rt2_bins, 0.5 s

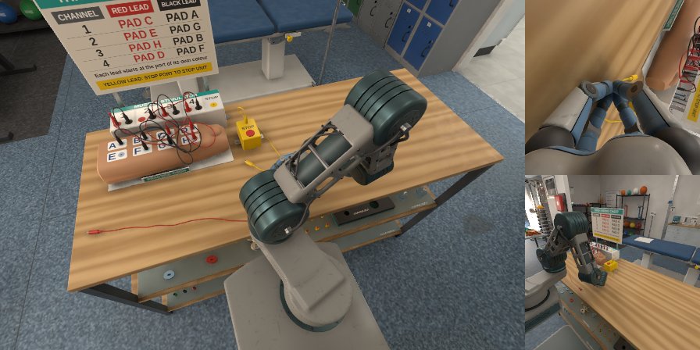R 446 -51 842, 49 63 -60, 82 -10 57, 1, tips 0 -9 161, 10 0 161, 0 11 160, -10 0 161. Base. Head -18 56. Camera 7 142 1526, 53 -17 -83, -31 -95 0

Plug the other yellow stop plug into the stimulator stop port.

0 122 101 128 128 128 145 255 128 128 128 128 128 128 128 128 128 128 128 128 128 128 128 128 128
